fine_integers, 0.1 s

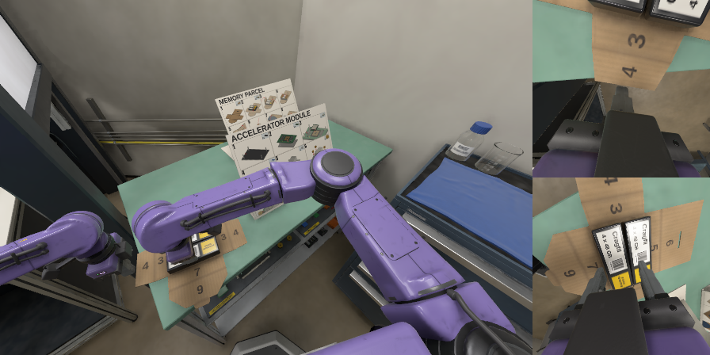R 410 133 926, 27 4 -96, 95 15 28, 59. L 412 316 867, 0 0 -100, -99 -17 0, 0. Camera 130 -19 1426, 69 -17 -70, -24 -97 0
40957,13338,92600,19087,22398,3152,5926,41166,31557,86728,23992,-20268,-48,0

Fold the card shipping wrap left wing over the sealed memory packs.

41157,12398,92489,20056,21702,3050,5926,41163,31560,86726,23992,-20267,-47,0
